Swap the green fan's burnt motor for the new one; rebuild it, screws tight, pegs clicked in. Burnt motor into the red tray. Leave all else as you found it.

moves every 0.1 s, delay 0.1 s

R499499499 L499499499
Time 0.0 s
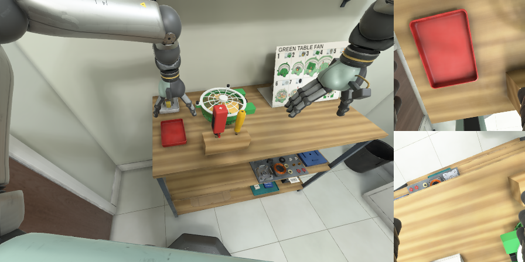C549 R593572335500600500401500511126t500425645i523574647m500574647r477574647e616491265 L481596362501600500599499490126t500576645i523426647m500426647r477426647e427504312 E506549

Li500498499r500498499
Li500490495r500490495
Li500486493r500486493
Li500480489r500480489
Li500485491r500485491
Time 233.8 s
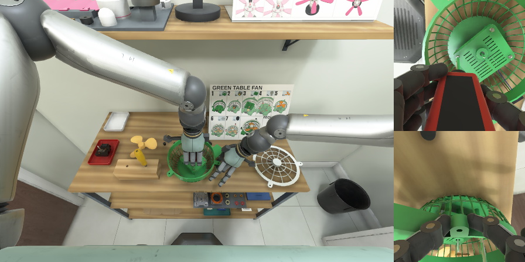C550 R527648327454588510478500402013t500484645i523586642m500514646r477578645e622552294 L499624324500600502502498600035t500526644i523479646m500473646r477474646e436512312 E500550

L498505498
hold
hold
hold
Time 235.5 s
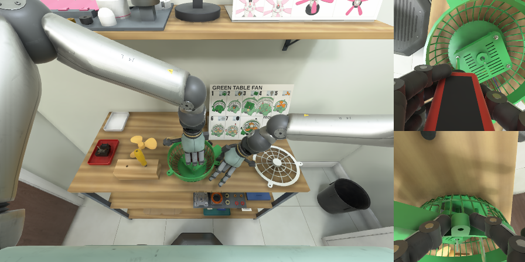C550 R526647327454588510479500402018t500482645i523586642m500518647r477578645e622552293 L499624324500600502484498599035t500525644i523483645m500473646r477474646e435513312 E500550

Rt500493500i500505496m500505499r500508496 L500486498500500500500i500515494m500526491
Rt500490500i500508494m500509499r500514492 L499490499
Rt500489500i500510493m500507500r500516491
Rt500490500i500512491m500503500r500513491 L499498499
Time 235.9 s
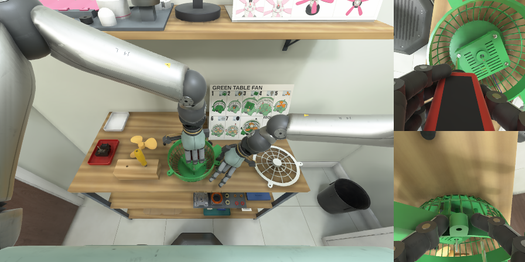C550 R526647327454588510479500402026t500478644i523589639m500522646r477584642e622552293 L499620324500600502484498599035t500525644i523483645m500472646r477474646e434511311 E500550

Rm500500501r500511491
Rt500494501i500506495r500505496 L499498499
Rt500496501r500507494
Rt500497501
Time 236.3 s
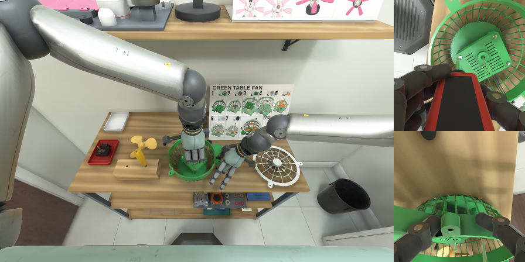C550 R527647327454588510479500402037t500470644i523602630m500525647r477597634e622552293 L499620324500600502484498599035t500525644i523483645m500472646r477474646e434511311 E500550

R501493499t500498501 L494493498
R503483499t500499501r500503497 L486484496e487489493
R507472497500500499500t500501501 L474477494500502500500e474484488
R512465495499500496500t500504500r500503497 L460475490500503500500e461483483
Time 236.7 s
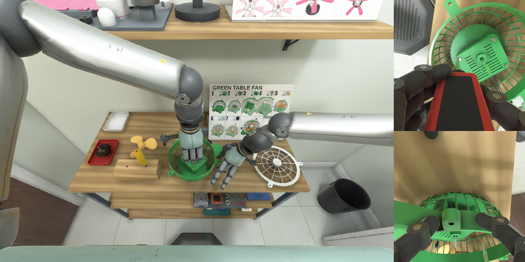C550 R528643327454588510479500402039t500468645i523602629m500525647r477600631e624548291 L495616323500600502485498599035t500525644i523483645m500472646r477474646e428507308 E500550

R521469495498500491500 L451477488500503500500e453486479
R533484494497499486500t500504499 L448484488500503500500e451491477
R544494494496499482500 L446490488500503500500e451496475
R547498493496500481500 L446494488500503500500t500458474i500514495r500526490e451500473
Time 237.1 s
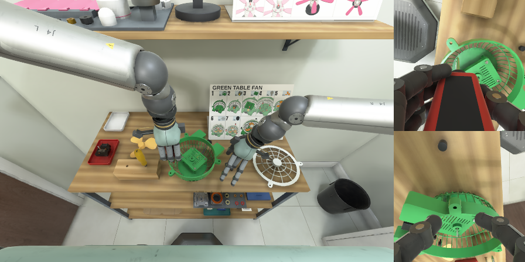C550 R540632325468594507479500402035t500472645i523603629m500525647r477600632e626539289 L475608319501600502489498599035t500525644i523483645m500472646r477474646e407502298 E500550

R546498493496500481500 L446496488500503500500e452504470
R541499493496500483500 L446496488499503500500e454507467
R533499495497500486500 L446496495499503501500
R522499496498500490500 L449496508500503501500
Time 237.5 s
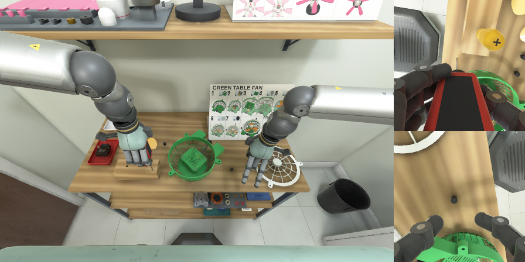C550 R559632322492600502479500402034t500473645i523603629m500525647r477600632e625535289 L451606315501600502494498600035t500525644i523483645m500472646r477474646e386505284 E500550

R513499497499500494500 L452502519500503501500
R506500499 L456512524500503501500e483515490
L464518522500502501500e489516497
L473518517500502501500e491519501
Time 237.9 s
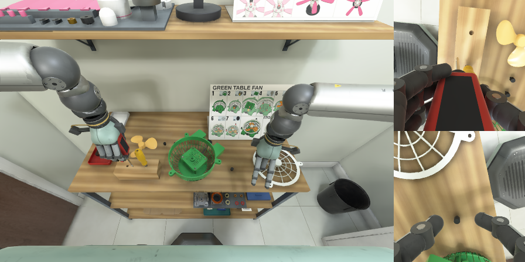C550 R565632322500600500479500402034t500473645i523603629m500525647r477600632e625534290 L431610323501600502498498600035t500525644i523483645m500472646r477474646e377512277 E500550

L483512509e494515502
L494504503e497507502
Le500502502
hold
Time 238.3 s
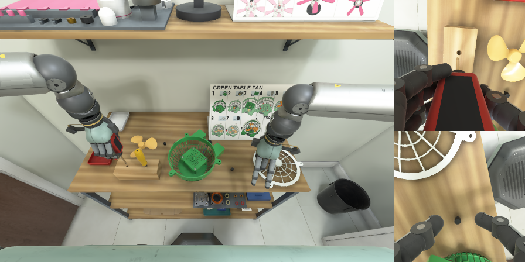C550 R565632322500600500479500402034t500473645i523603629m500525647r477600632e625534290 L425614327501600501500499600035t500525644i523483645m500472646r477474646e375517277 E500550

hold
hold
hold
R501500499 L502498500
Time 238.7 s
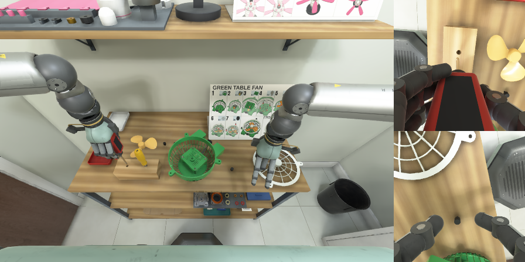C550 R564632322500600500479500402034t500473645i523603629m500525647r477600632e625534290 L425614327500600502500498600035t500525644i523483645m500472646r477474646e375517277 E500550

hold
hold
hold
hold
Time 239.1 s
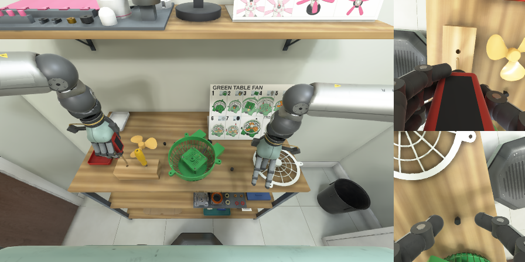C550 R565632322500600500479500402034t500473645i523603629m500525647r477600632e625534290 L426614327500600502500498600035t500525644i523483645m500472646r477474646e375516278 E500550

L497504499500501500500
L494510499
L494511499500501500500
L497508499
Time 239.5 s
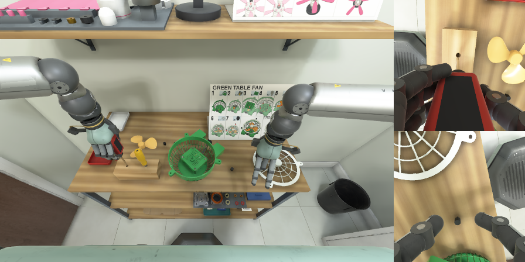C550 R565632322500600500479500402034t500473645i523603629m500525647r477600632e625534290 L424618327500600501501499600035t500525644i523483645m500472646r477474646e375518278 E500550

L500507498
L501507498501500500500
hold
hold
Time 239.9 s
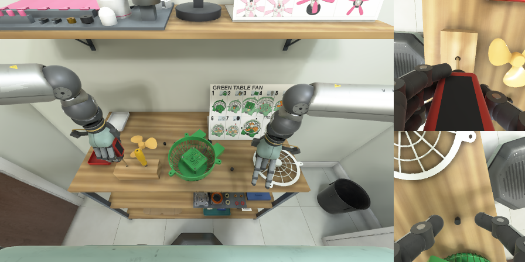C550 R565632322500600500479500402034t500473645i523603629m500525647r477600632e625534290 L424621327500600502501498600035t500525644i523483645m500472646r477474646e374520279 E500550

L500498499
Li500513495r500527490
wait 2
L500509499
L500519499e499516507
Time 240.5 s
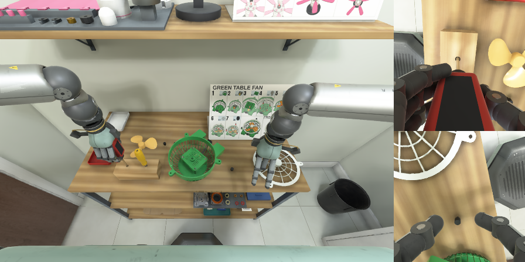C550 R565632322500600500479500402034t500473645i523603629m500525647r477600632e625534290 L424623327500600502501498600035t500525644i523483645m500472646r477474646e374521279 E500550

R500500499 L501524498e498523508
L500524499e498523507
L500518499e499518505
L501511499e499512503
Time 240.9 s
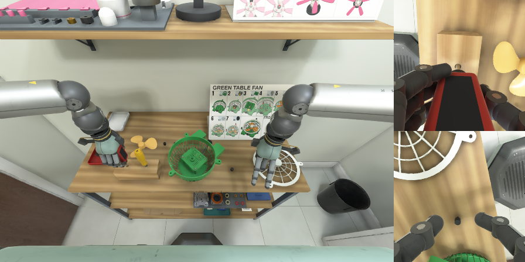C550 R565632322500600500479500402034t500473645i523603629m500525647r477600632e625534290 L424633327500600502501498600035t500525644i523483645m500472646r477474646e373530281 E500550

L501505498
hold
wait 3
L500499499t500476490i500506498m500514496r500514496
Lt500501500i500501500m500501500r500501500
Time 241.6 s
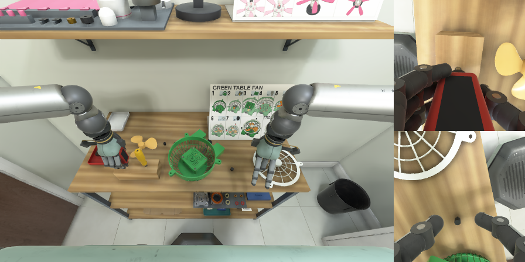C550 R565632322500600500479500402034t500473645i523603629m500525647r477600632e625534290 L424635327500600502501498600035t500525644i523483645m500472646r477474646e373532282 E500550

Li500499500m500499500r500499500
hold
L501500499t500499500i500499500
Lt500500499i500499500m500499500r500499500
Lt500504500i500494500m500496500r500496500
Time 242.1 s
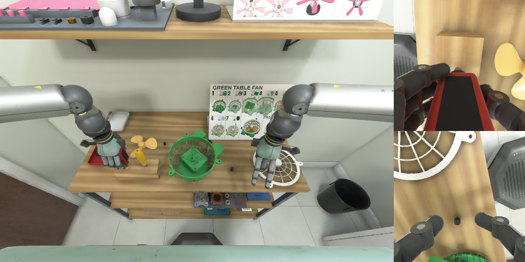C550 R565632322500600500479500402034t500473645i523603629m500525647r477600632e625534290 L424635327500600502501498600040t500528644i523481646m500470646r477471647e373532282 E500550

Lt500509500i500484500m500491500r500491500
Lt500513500i500476500m500486500r500489500
Lt500512500i500474499m500484499r500490500
Li500488500m500493500r500495500
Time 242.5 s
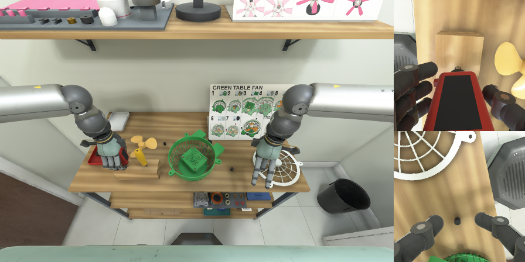C550 R565632322500600500479500402034t500473645i523603629m500525647r477600632e625534290 L424635327500600502501498600064t500539644i523460646m500457646r477461647e373532282 E500550

Li500499501m500499500
hold
hold
Lt500501501
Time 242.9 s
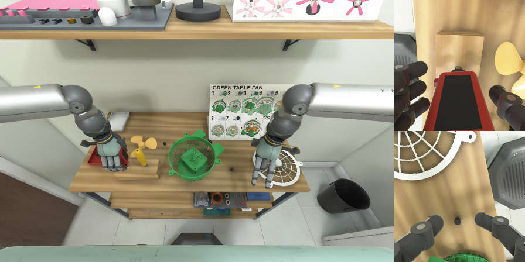C550 R565632322500600500479500402034t500473645i523603629m500525647r477600632e625534290 L424635327500600502501498600069t500543644i523458647m500456646r477459647e373532282 E500550

hold
hold
hold
hold
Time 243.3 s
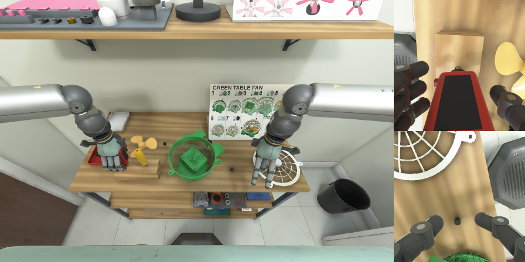C550 R565632322500600500479500402034t500473645i523603629m500525647r477600632e625534290 L424635327500600502501498600070t500543645i523459647m500456646r477459647e373532282 E500550

Lt500499500m500502500
Lt500497500i500502500r500501500
L500493499t500491499i500505500m500504500r500504500
L500483499t500487498i500507499m500507499r500506499
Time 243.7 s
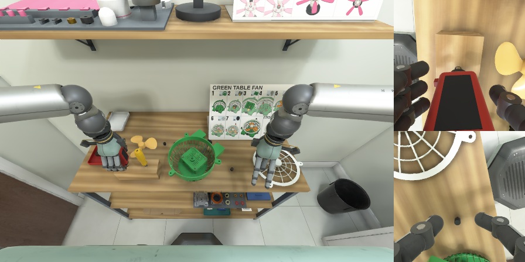C550 R565632322500600500479500402034t500473645i523603629m500525647r477600632e625534290 L424634327500600502501498600067t500542645i523459647m500457646r477460647e373532282 E500550

L500470499t500491499i500504500m500506500r500504500
L500459498t500506500i500497500m500499500r500497500
L500454499
L500455499i500495500e502478493
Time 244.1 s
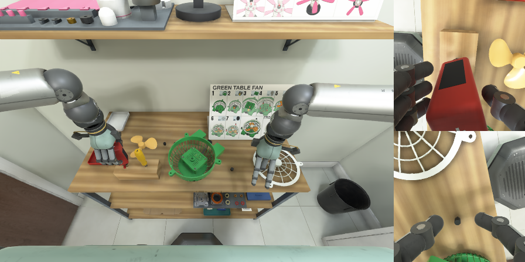C550 R565632322500600500479500402034t500473645i523603629m500525647r477600632e625534290 L424620327500600503501497600057t500536644i523462647m500461646r477462646e372528279 E500550

L500465499r500498500e505475495
L500477499i500499500e505481497
L500487499
L500495499
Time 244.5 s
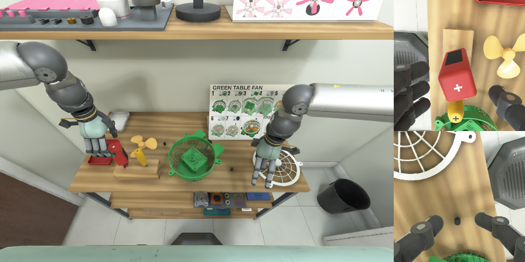C550 R565632322500600500479500402034t500473645i523603629m500525647r477600632e625534290 L423607327500600502501498600065t500542645i523459647m500459646r477460646e372519275 E500550

hold
hold
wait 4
Lt500501501i500499500r500498500
Lt500507502i500490501m500493502r500487501
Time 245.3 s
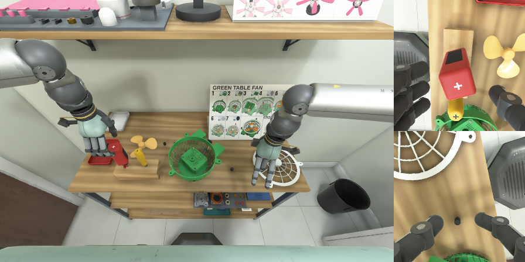C550 R565632322500600500479500402034t500473645i523603629m500525647r477600632e625534290 L424607327500600502501498600066t500543645i523459647m500459646r477459646e373518275 E500550

Lt500518503i500465498m500482502r500472500
Lt500527501i500448488m500473501r500455492
Lt500525499i500456486m500474499r500458488
Lt500516498i500472485m500484498r500471487
